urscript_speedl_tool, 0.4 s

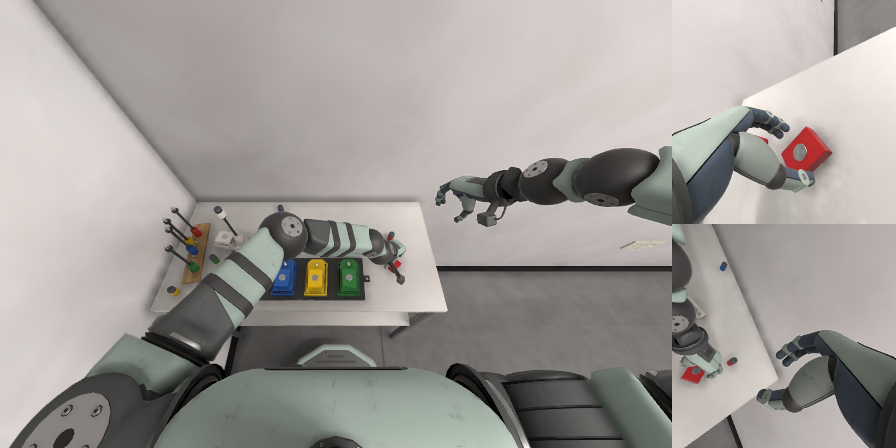R 268 423 325, -1 100 0, -42 0 91, 43, tips 13 11 104, 20 67 106, 6 67 105, -8 34 55. L 196 716 330, 0 100 0, -72 0 -69, 58, tips 13 -4 105, 20 -74 105, 5 -75 105, -8 -34 55. Base. Head 0 56. Camera 1553, 0 83 56, 100 0 0

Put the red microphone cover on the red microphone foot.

speedl(in_tool([-0.001, 0.000, 0.000, 0.00, 0.00, 0.00]), a=5) # right
rq_move(117) # right
set_thumb([0.000, 0.000, 0.000]) # right
set_index([0.000, 0.000, 0.000]) # right
set_middle([0.000, 0.000, 0.000]) # right
set_ring([0.000, 0.000, 0.000]) # right
speedl(in_tool([-0.001, -0.001, 0.039, 0.00, 0.00, -0.02]), a=5) # left
rq_move(73) # left
set_thumb([0.000, 0.000, 0.000]) # left
set_index([0.000, 0.000, 0.000]) # left
set_middle([0.000, 0.000, 0.000]) # left
set_ring([0.000, 0.000, 0.000]) # left
set_base([0.000, 0.000, 0.000])
set_head([0.00, 0.00])
